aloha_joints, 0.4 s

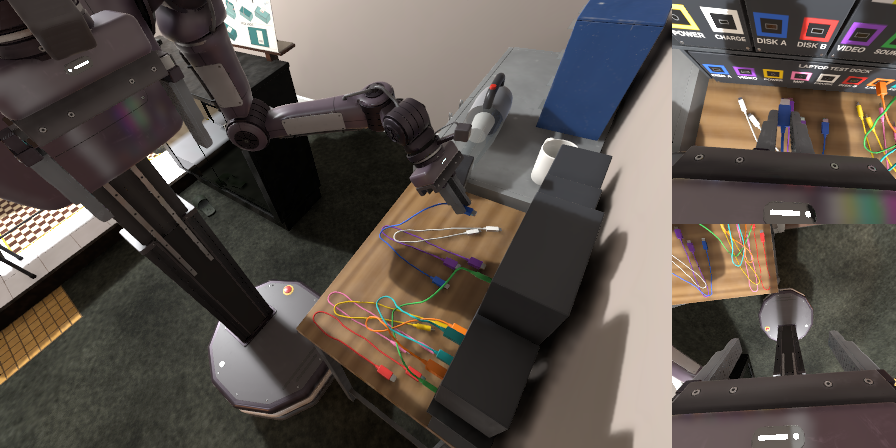R joints 155 16 -111 124 -50 50 -156, 308 -5 495, 0 0 -100, 0 -100 0, 110. L joints -8 5 33 102 -46 -51 20, 493 398 155, 64 1 -77, 1 -100 0, 15. Torso joints 874. Base. Camera 627 -61 676, -49 41 -77, 77 61 -16
[-0.148, 0.096, 0.579, 1.785, -0.806, -0.883, 0.340, 0.13, 2.697, 0.283, -1.941, 2.160, -0.871, 0.871, -2.718, 1.00, 0.874, 0.000, 0.000, 0.000]

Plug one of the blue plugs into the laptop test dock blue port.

[-0.072, 0.250, 0.717, 1.507, -0.908, -0.736, 0.293, 0.06, 2.697, 0.285, -1.941, 2.162, -0.871, 0.870, -2.718, 1.00, 0.874, 0.000, 0.000, 0.000]
